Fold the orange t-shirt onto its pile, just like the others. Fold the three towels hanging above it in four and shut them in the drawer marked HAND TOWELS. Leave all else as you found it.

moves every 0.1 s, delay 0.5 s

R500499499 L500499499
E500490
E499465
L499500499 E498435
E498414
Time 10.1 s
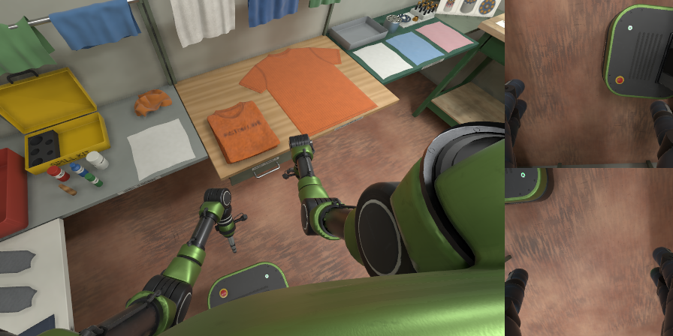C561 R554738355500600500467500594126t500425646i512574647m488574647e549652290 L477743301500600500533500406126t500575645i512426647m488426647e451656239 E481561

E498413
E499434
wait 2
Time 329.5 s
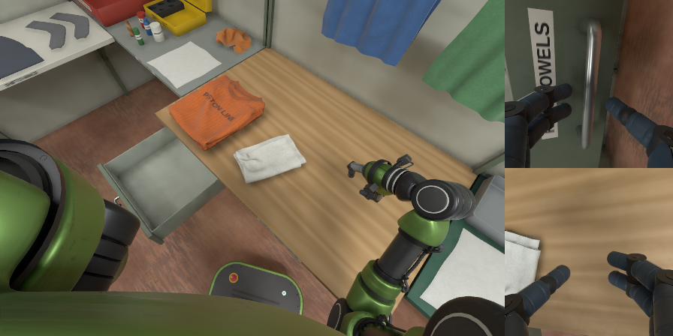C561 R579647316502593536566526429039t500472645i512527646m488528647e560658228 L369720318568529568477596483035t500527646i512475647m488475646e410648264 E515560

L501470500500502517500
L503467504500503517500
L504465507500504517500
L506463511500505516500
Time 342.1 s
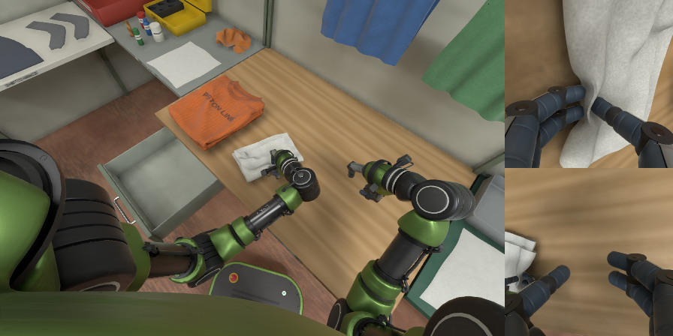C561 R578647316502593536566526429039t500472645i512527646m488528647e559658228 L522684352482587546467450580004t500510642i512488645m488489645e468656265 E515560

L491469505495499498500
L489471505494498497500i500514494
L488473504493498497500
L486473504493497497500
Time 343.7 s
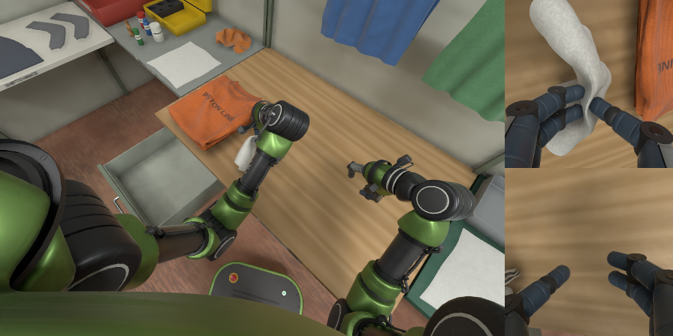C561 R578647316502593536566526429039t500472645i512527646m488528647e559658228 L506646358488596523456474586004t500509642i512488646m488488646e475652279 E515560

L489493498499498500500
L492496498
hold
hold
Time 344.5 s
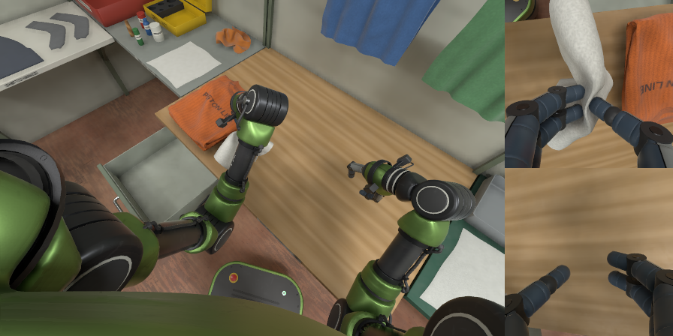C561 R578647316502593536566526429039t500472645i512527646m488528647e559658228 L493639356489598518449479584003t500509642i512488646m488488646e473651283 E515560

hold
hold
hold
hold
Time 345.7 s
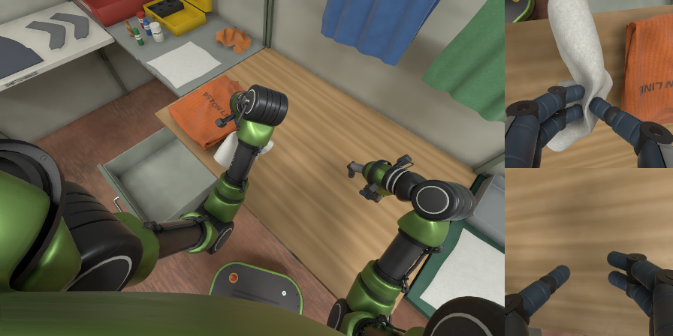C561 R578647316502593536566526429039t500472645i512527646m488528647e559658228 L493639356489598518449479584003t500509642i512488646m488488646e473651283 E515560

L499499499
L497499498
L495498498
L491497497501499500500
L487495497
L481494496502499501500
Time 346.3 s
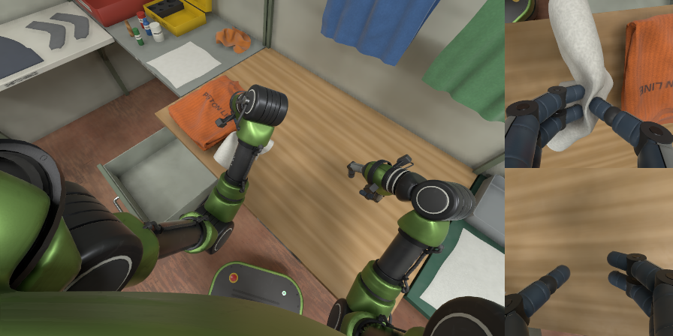C561 R578647316502593536566526429039t500472645i512527646m488528647e559658228 L493639356489598518449479584003t500509642i512488646m488488646e473651283 E515560

L476494495502499502500
L471493494502498502500
L467492494502498502500
L463492494502497501500
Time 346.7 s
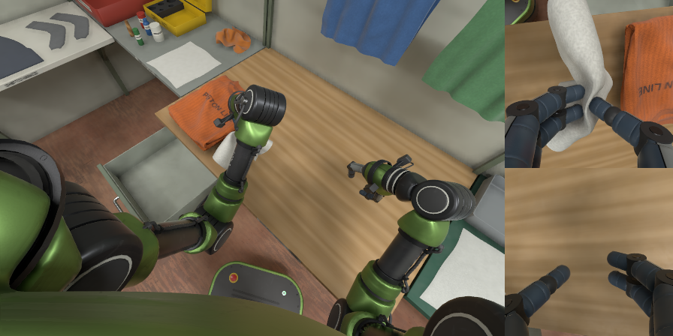C561 R578647316502593536566526429039t500472645i512527646m488528647e559658228 L492639356489598518449479583003t500509642i512488646m488488646e473651283 E515560

L460493494502497501500
L458494494502497501500
L457496494502497501500
L457498495501497501500
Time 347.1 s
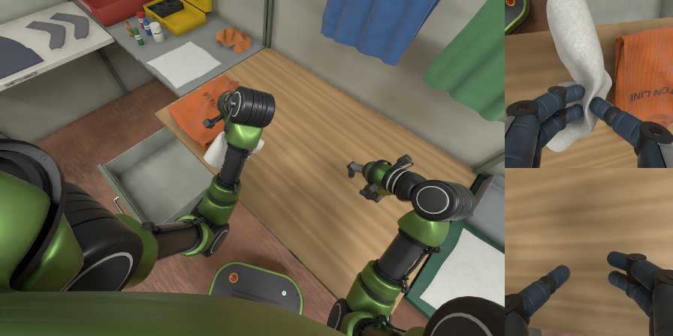C561 R578647316502593536566526429039t500472645i512527646m488528647e559658228 L484637354487597520448476582003t500509642i512488646m488488646e470652282 E515560

L457499496501497500500
L456500497500496500500
L456500498500496500500
L456501499500496500500
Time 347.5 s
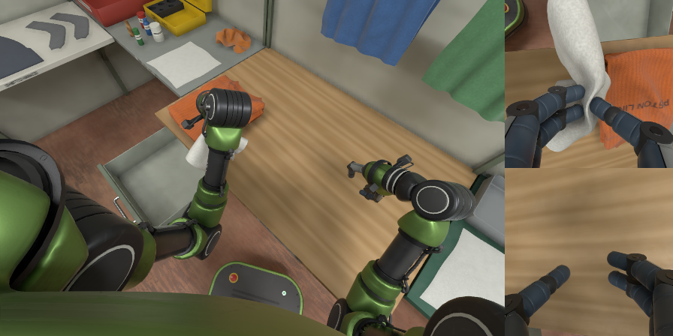C561 R578647316502593536566526429039t500472645i512527646m488528647e559658228 L472634353486597522446474580003t500509642i512488646m488488646e465654280 E515560

L457501498499496500500
L459502496499496500500
L461502494499496500500
L462505491499496499500
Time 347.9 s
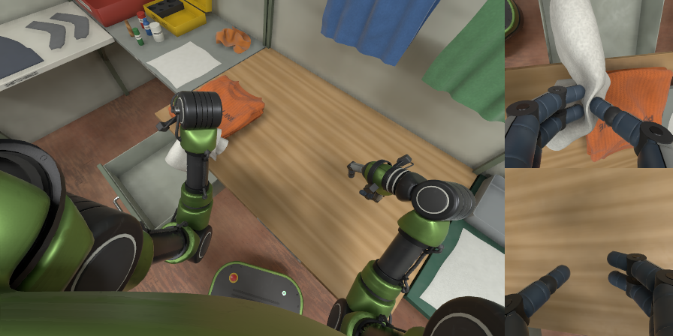C561 R578647316502593536566526429039t500472645i512527646m488528647e560658228 L457634352485596523444473578003t500509642i512488646m488488646e459655277 E515560

L462509489498496499500
L463515487497496498500
L466519486496497497500
L473522488495498496500
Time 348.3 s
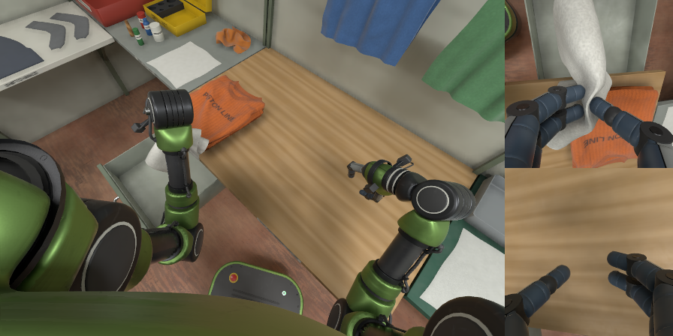C561 R578647316502593536566526429039t500472645i512527646m488528647e560658228 L440635351484597520439474575003t500509642i512488646m488488646e454655277 E515560

L481523490495498495500
L491525490495499495500
L498527489495499495500
L504529487494500495500
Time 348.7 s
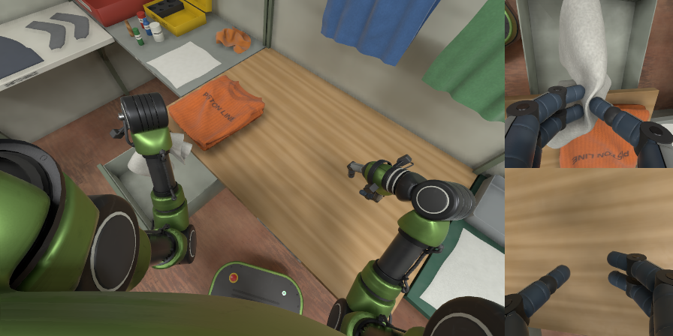C561 R578647316502593536566526429039t500472645i512527646m488528647e560658228 L426638348485597517435477573003t500509642i512488646m488488646e450656273 E515560

L507531486494500495500
L508532486494500495500
L509533487494500494500
L508532489495500495500t500487494
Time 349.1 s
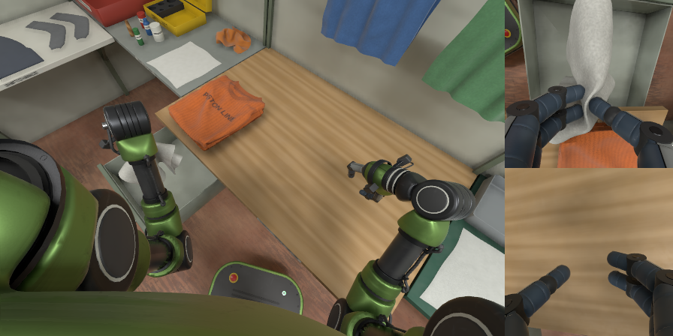C561 R578647316502593536566526429039t500472645i512527646m488528647e560658228 L419647344491599511433486572003t500508642i512488646m488488646e449657268 E515560

L507531491495500495500
L505528493496500496500
L504524495497500497500i500516493
L503520496498500498500
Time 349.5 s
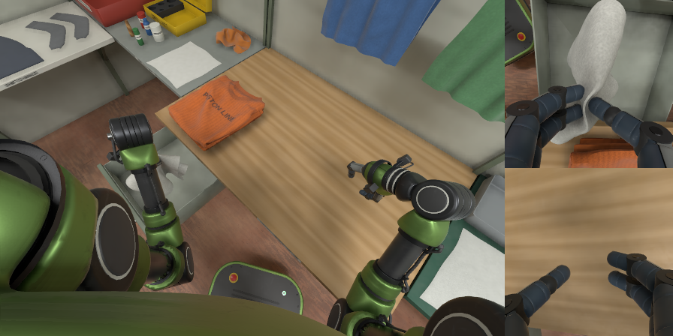C561 R578647316502593536566526429039t500472645i512527646m488528647e560658228 L420658339497600503432496573003t500508642i512488646m488488646e450658260 E515560

L503515497498500498500
L502510497
L501506498
hold
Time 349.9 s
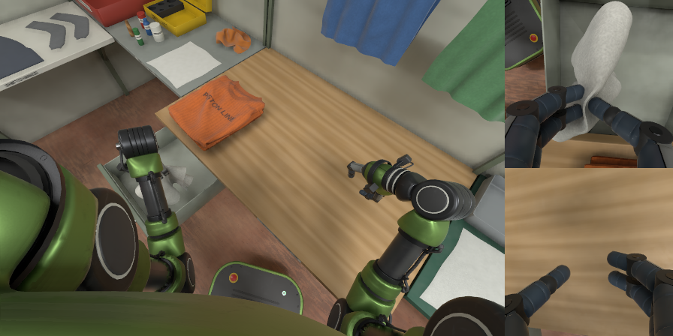C561 R578647316502593536566526429039t500472645i512527646m488528647e560658228 L423668337503600498432504573003t500508642i512488646m488488646e452658254 E515560

L500501499
hold
hold
hold
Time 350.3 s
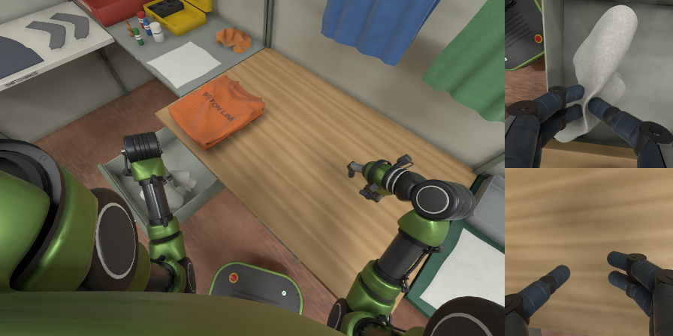C561 R578647316502593536566526429039t500472645i512527646m488528647e560658228 L424675335506600494432508573003t500508642i512488646m488488646e452658252 E515560

hold
hold
L501499499
hold
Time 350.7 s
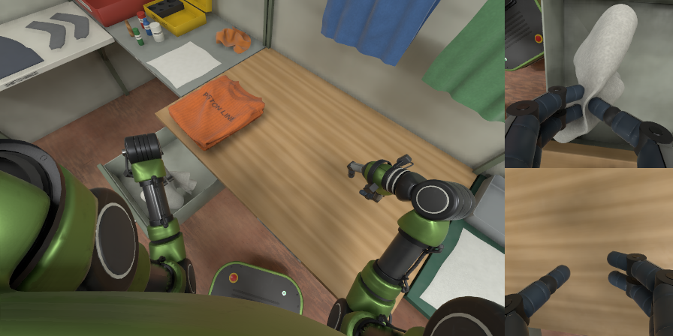C561 R578647316502593536566526429039t500472645i512527646m488528647e560658228 L424676335506600494432508573003t500508642i512488646m488488646e453658251 E515560

hold
hold
hold
hold
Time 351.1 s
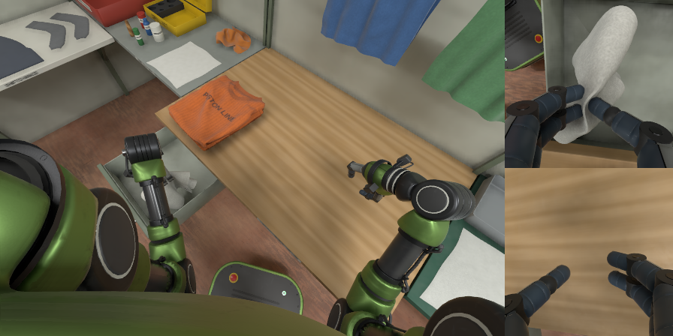C561 R578647316502593536566526429039t500472645i512527646m488528647e560658228 L424676335506600494432508573003t500508642i512488646m488488646e453658251 E515560

hold
hold
hold
hold
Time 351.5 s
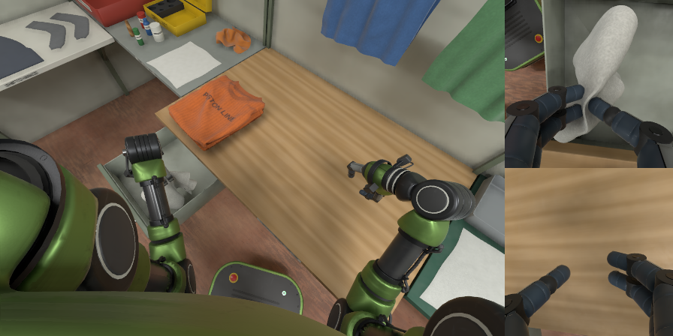C561 R578647316502593536566526429039t500472645i512527646m488528647e560658228 L425676335506600494432508573003t500508642i512488646m488488646e453658251 E515560

hold
hold
hold
hold
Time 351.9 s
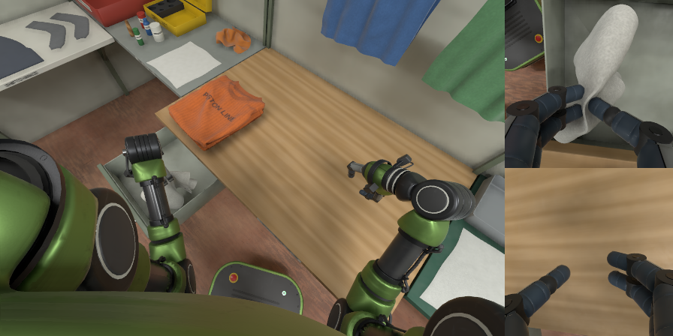C561 R578647316502593536566526429039t500472645i512527646m488528647e560658228 L425676335506600494432508573003t500508642i512488646m488488646e453658251 E515560

hold
hold
hold
hold
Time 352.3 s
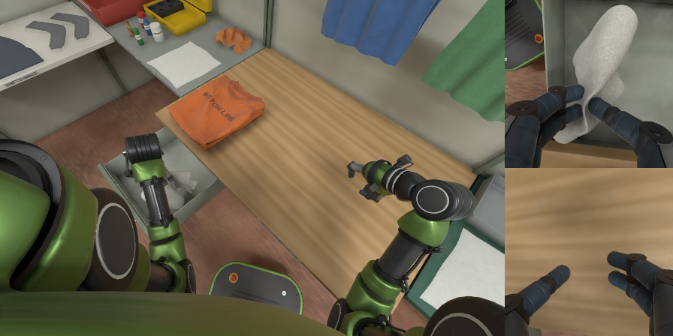C561 R578647316502593536566526429039t500472645i512527646m488528647e560658228 L425676335506600494432508573003t500508642i512488646m488488646e453658251 E515560

hold
L500500499
L500502499499500499500
L500505499
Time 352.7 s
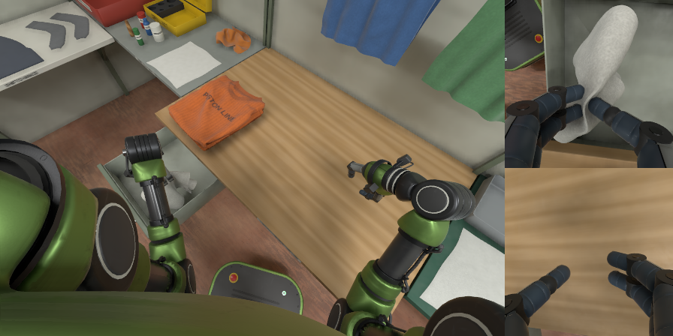C561 R578647316502593536566526429039t500472645i512527646m488528647e560658228 L425676335506600494432508573003t500508642i512488646m488488646e453658251 E515560

L499508499498500498500
L499512500498499498500
L498515501497499497500
L497518501497500497500
L496519502496500496500
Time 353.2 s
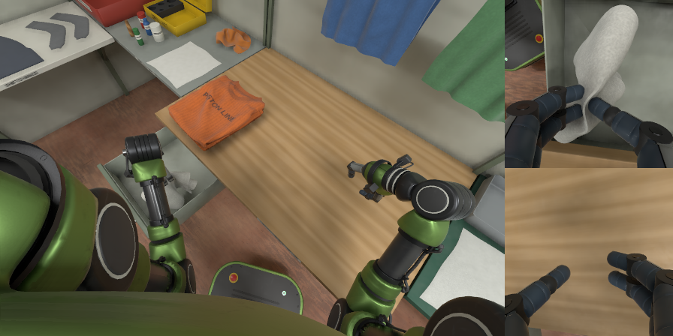C561 R578647316502593536566526429039t500472645i512527646m488528647e560658228 L425677335506600493432509573003t500508642i512488646m488488646e453658251 E515560

L496521503496500496500
L496521504496500496500
L495521505496500496500
L494520505495500496500
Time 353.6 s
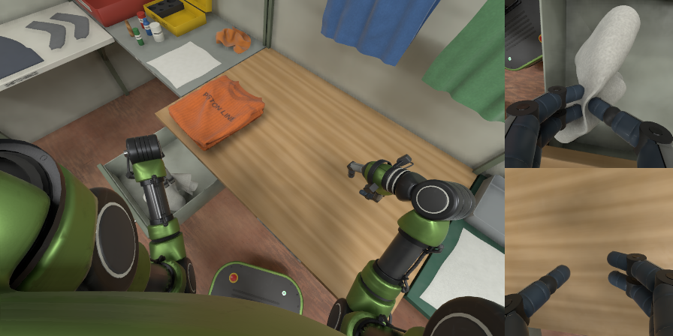C561 R578647316502593536566526429039t500472645i512527646m488528647e560658228 L424682335509599490432513572003t500508642i512487646m488488646e452658252 E515560

L493520506495500496500
L492519508495500495500
L491519509496500495500
L490518510496500495500
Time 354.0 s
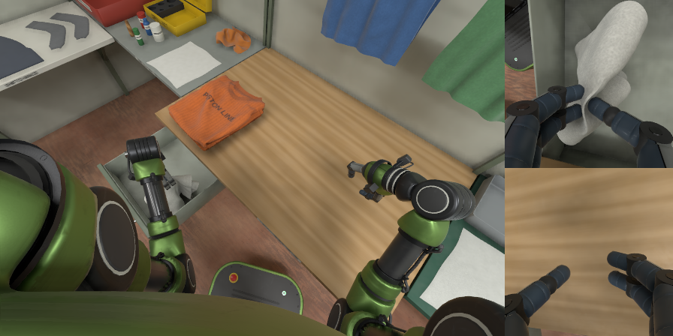C561 R578647316502593536566526429039t500472645i512527646m488528647e560658228 L423689337514598485433520572003t500508642i512487646m488488646e452658254 E515560

L489518510496500496500
L489518511496500496500
L489518511496500496500
L489518511496500497500
